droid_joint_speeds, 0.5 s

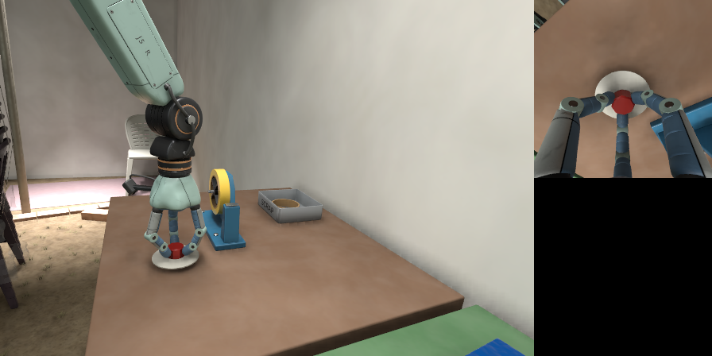R joints -20 17 119 -6 34 -1, 373 141 31, 2 1 -100, 90 43 2, 26, tips 0 -21 146, 18 11 146, -18 9 146. Torso joints 183. Base. Camera 257 -418 327, 47 85 -25, 88 -46 8

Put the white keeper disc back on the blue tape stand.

[0.00, -0.27, 0.35, 0.29, -0.58, -0.17, 0.92, 0.000, 0.000, 0.000, 0.000, 0.000, 0.000, 0.000, 0.000, 0.000, 0.000, 0.000, 0.000, 0.000]
